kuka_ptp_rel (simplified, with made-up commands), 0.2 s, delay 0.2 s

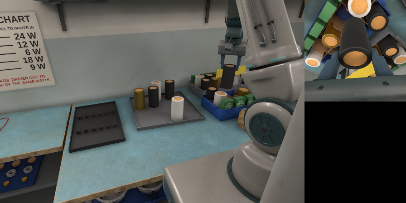R joints -11 27 -46 106 23 39 -1, 538 -244 234, 22 -21 -95, 68 73 0, 54. Torso joints 509. Base. Camera -161 333 486, 86 -24 -45, -28 -96 -3

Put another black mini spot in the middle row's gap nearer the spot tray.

PTP_REL {A1 -0.02, A2 0.47, A3 -0.86, A4 0.47, A5 1.68, A6 -0.31, A7 -1.95}
GRIP(44.5)
